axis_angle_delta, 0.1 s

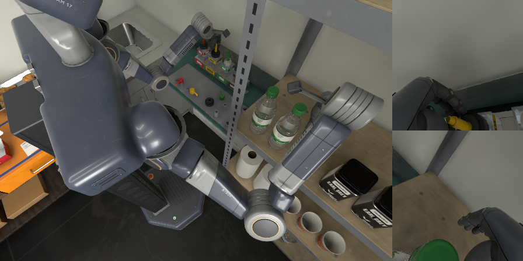R 492 -354 1231, 0 0 -100, 94 34 0, 96, tips 15 -12 123, 21 106 124, 4 106 125, -13 107 122, -28 104 102. L 598 258 1048, 1 1 -100, -86 -51 -2, 0, tips 6 -51 116, 24 -61 126, 6 -59 126, -10 -40 66, -21 -40 59. Base. Camera 59 -432 1744, 23 43 -87, 82 -57 -7

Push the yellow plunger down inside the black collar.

right position: 0.1 -0.1 -0.1
left position: -0.3 -0.8 -1.2; rotation: -0.04 0.09 -1.00 9.8; gripper: 1.0; thumb: 0.9 1.9 0.8; index: 0.0 0.1 0.0; middle: 0.0 0.7 -0.1; ring: 0.0 0.0 0.0; little: 0.0 0.0 0.0
base: 0.0 0.0 0.0
